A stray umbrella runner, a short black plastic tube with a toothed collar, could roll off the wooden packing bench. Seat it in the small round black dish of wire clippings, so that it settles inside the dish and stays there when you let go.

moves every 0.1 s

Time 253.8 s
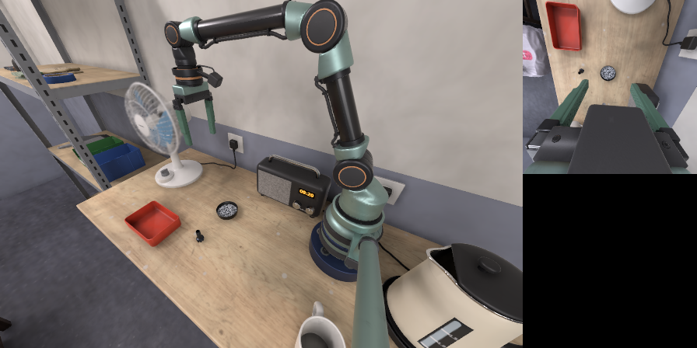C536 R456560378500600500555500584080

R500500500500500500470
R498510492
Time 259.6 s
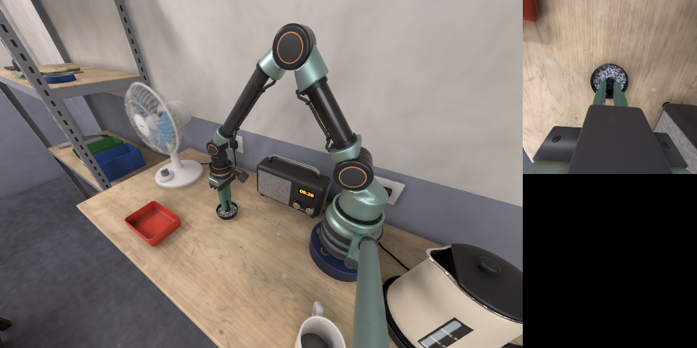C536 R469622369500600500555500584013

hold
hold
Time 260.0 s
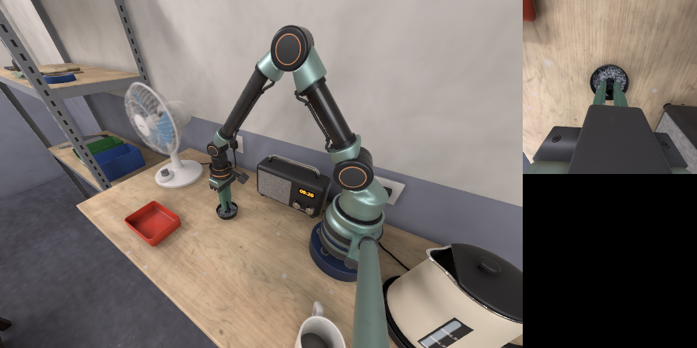C536 R469623369500600500555500584013

hold
hold
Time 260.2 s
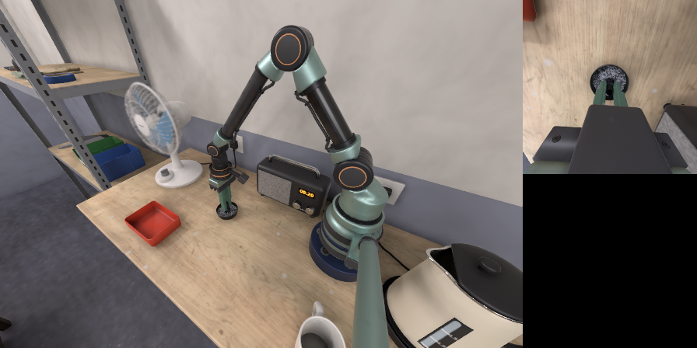C536 R469623369500600500555500584013

hold
R500500500500501500537
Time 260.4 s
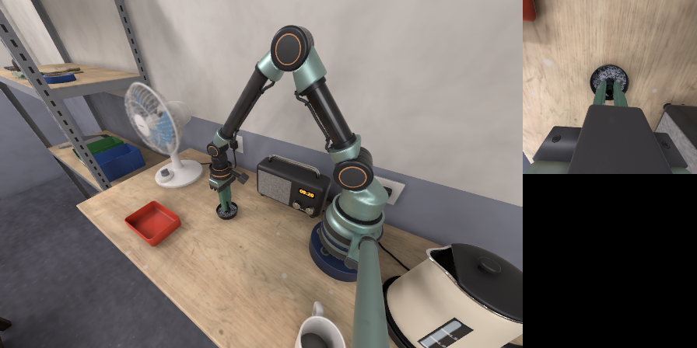C536 R469623369500600500555500584013

hold
hold
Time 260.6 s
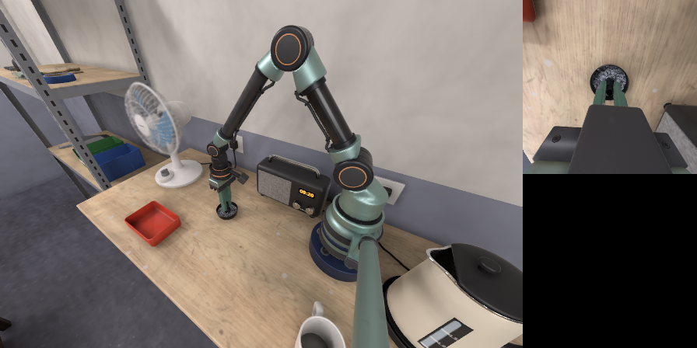C536 R469623369500600500555500583018

hold
hold
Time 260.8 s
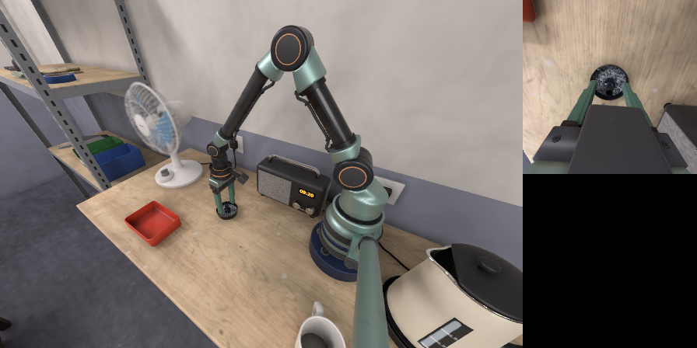C536 R469623369500600500556500583050

hold
R500494500
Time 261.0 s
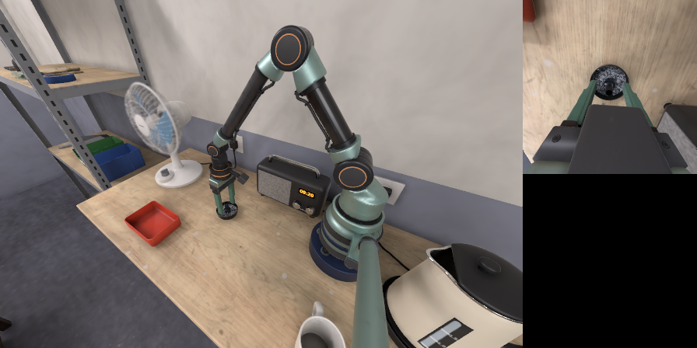C536 R469623369500600500556500583050

R500480500
R500466500
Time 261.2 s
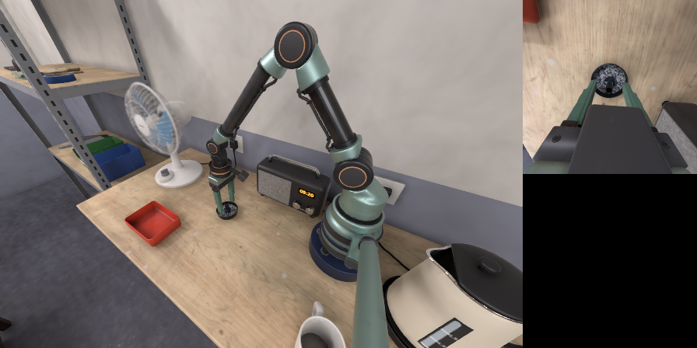C536 R469619369500600500556500583050

R500458500
R500457500
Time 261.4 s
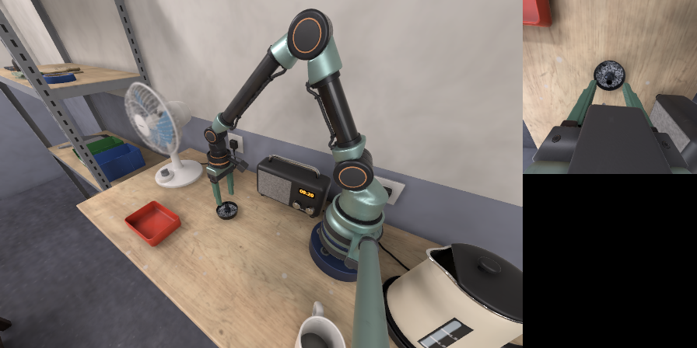C536 R469610369499600500556500583050

R500462500
R500474500
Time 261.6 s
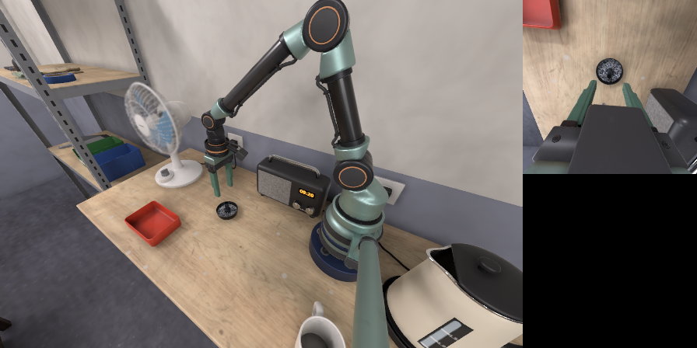C536 R469601369499600500556500583050

R500489500
hold
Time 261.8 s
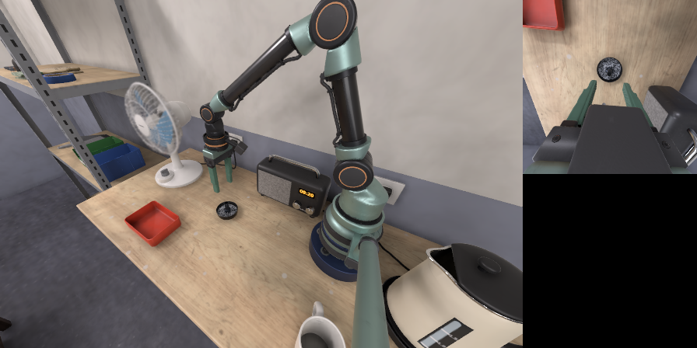C536 R469598369500600500556500583050

R500500500
hold
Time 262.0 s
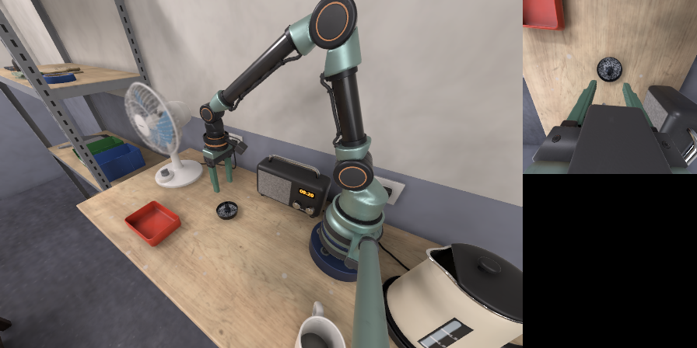C536 R469598369500600500556500583050

hold
hold
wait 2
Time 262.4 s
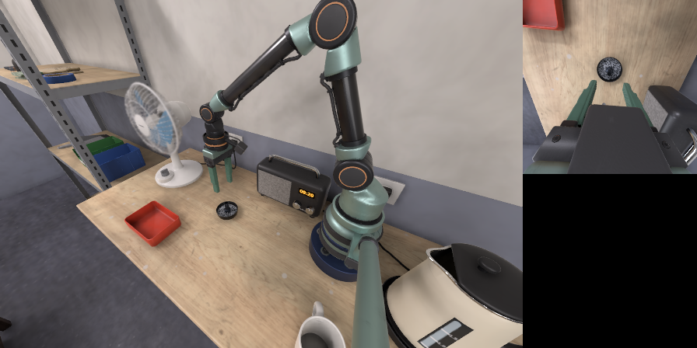C536 R469598369500600500556500583050

hold
hold
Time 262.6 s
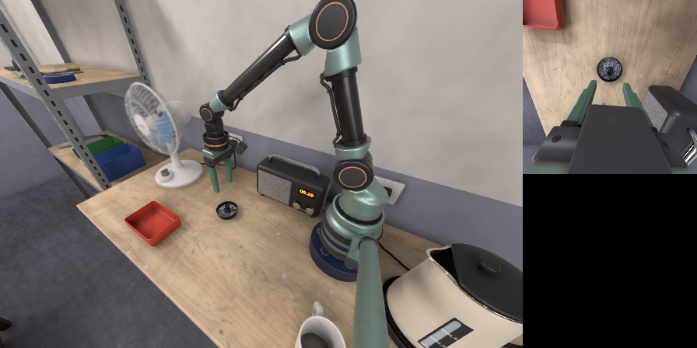C536 R469598369500600500556500583050

hold
hold
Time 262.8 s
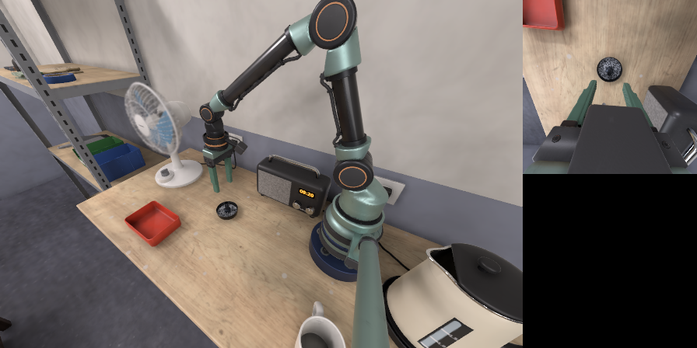C536 R469598369500600500556500583050

hold
hold
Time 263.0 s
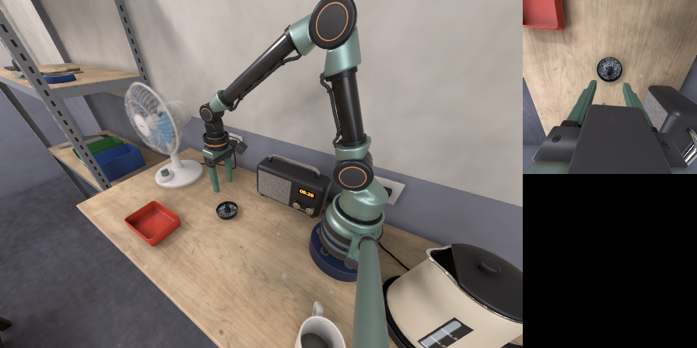C536 R469598369500600500556500583050

hold
hold
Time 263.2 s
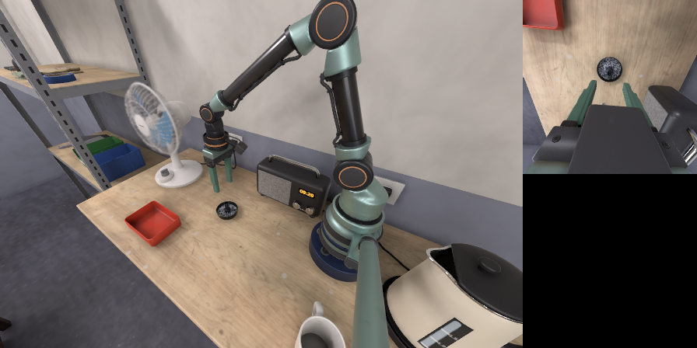C536 R469598369500600500556500583050

done
